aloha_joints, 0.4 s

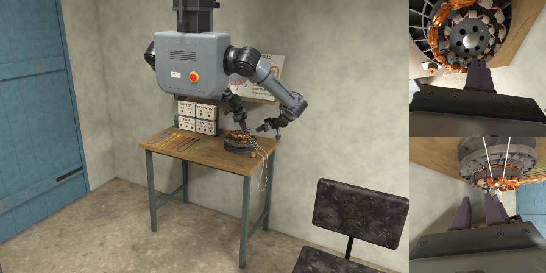R joints 39 36 -61 64 -35 20 22, 575 -131 153, 32 79 -52, -94 31 -10, 28. L joints 41 8 -56 65 -47 -50 6, 569 -25 144, 34 -21 -92, 94 -2 35, 3. Torso joints 595. Base. Camera -1243 -782 869, 80 47 -37, 50 -86 0
[0.720, 0.136, -0.980, 1.136, -0.824, -0.867, 0.109, 0.03, 0.674, 0.623, -1.068, 1.118, -0.619, 0.349, 0.383, 0.30, 0.595, 0.000, 0.000, 0.000]

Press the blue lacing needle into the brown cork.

[0.663, 0.156, -0.936, 1.165, -0.735, -0.758, 0.132, 0.00, 0.592, 0.567, -0.860, 1.061, -0.743, 0.337, 0.869, 0.29, 0.595, 0.000, 0.000, 0.000]
